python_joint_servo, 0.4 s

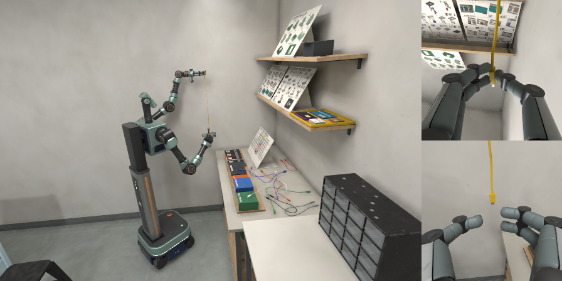R joints 13 18 117 68 -58 56, 589 -131 1097, 67 73 -14, 74 -68 0, 24, tips 0 -21 129, 12 20 131, -12 20 131. L joints 111 -15 50 33 -71 -96, 641 -71 1669, 71 -71 -2, 71 71 0, 3, tips 0 12 145, 12 -9 147, -12 -8 146. Torso joints 699. Base. Camera -717 -1699 1800, 60 72 -35, 74 -66 -8
right.servo_j([0.223, 0.318, 2.041, 1.185, -1.004, 0.970])
right.gripper.move(0.024)
right.move_thumb(0.000, -0.021, 0.129)
right.move_index(0.012, 0.020, 0.131)
right.move_middle(-0.012, 0.020, 0.131)
left.servo_j([1.944, -0.262, 0.867, 0.575, -1.247, -1.674])
left.gripper.move(0.003)
left.move_thumb(0.000, 0.012, 0.145)
left.move_index(0.012, -0.009, 0.147)
left.move_middle(-0.012, -0.008, 0.146)
torso.move(0.699)
base.move(0.000, 0.000, 0.000)

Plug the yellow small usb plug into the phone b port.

right.servo_j([0.396, 0.130, 1.849, 1.124, -1.152, 0.850])
right.move_thumb(0.000, -0.022, 0.129)
left.servo_j([1.945, -0.263, 0.868, 0.574, -1.248, -1.673])
left.gripper.move(0.000)
left.move_thumb(0.000, -0.001, 0.140)
left.move_index(0.012, 0.001, 0.142)
left.move_middle(-0.012, 0.002, 0.142)
